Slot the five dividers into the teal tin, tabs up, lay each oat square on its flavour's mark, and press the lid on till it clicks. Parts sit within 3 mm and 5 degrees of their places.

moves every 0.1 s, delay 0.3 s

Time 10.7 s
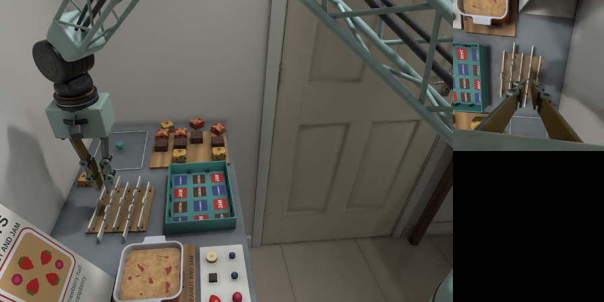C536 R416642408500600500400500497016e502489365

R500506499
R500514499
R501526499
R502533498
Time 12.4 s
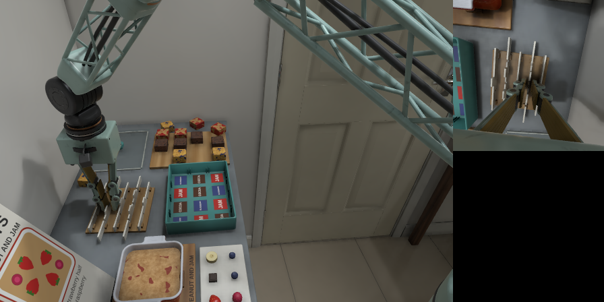C536 R416661407500600500400500497016e496498367

hold
R500499500
R500492500
R500483500
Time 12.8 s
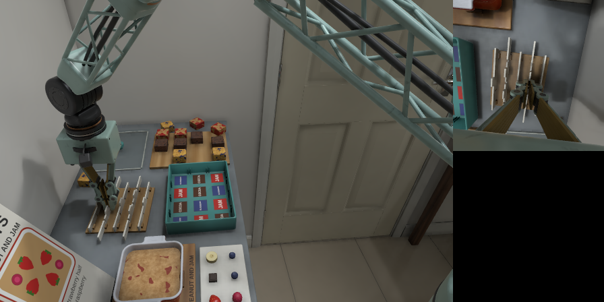C536 R416661407500600500400500497003e496498367

R502471501
R507466501
R522470503499499499500
R537480506498498499500
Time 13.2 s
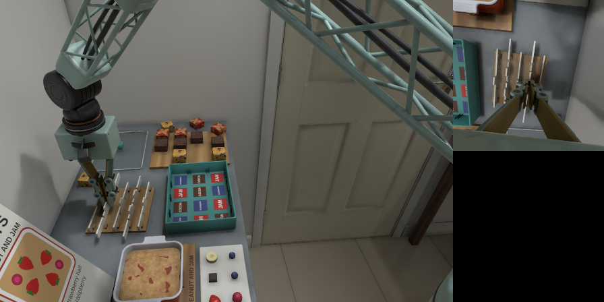C536 R416656407500600500400500497003e497496367

R548492509497498499500
R553498509496498499500
R555502510
R555502510497498498500
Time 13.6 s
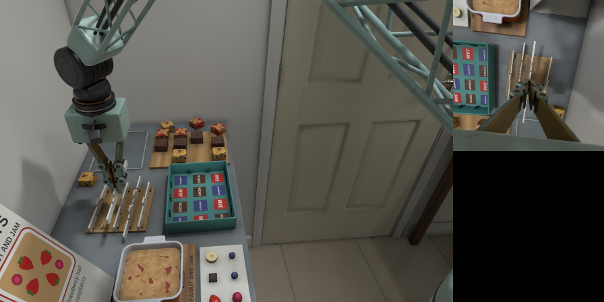C536 R427645409499600500400499495003e505486366

R555502509
R554502509497498497500
R548501508498498498500
R541501507498498498500
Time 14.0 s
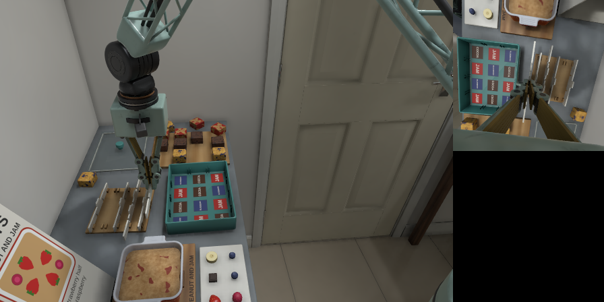C536 R450646413499600496400498492003e517476371

R529501505
R517501503
R507500502
R502501500
